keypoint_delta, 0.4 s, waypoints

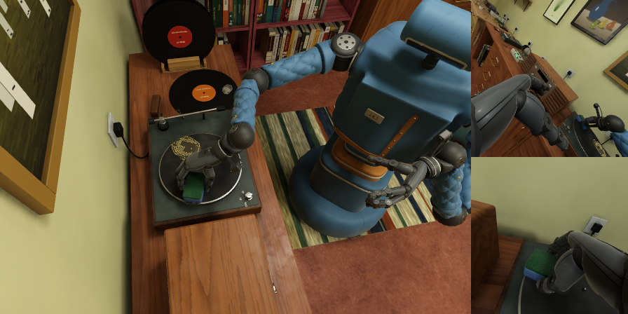R -100 799 411, -17 93 -34, -98 -14 11, 53, tips 17 11 123, 27 82 125, 6 80 125, -15 79 121. L 381 672 375, -95 22 23, 23 -3 97, 96, tips 17 13 122, 29 -106 124, 6 -107 125, -18 -107 121. Camera 923, 2 84 54, 100 -3 0

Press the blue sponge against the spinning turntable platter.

R500505500485497501516501498t500505500i500498500m500499500r500499500 L500500500500500500500500500
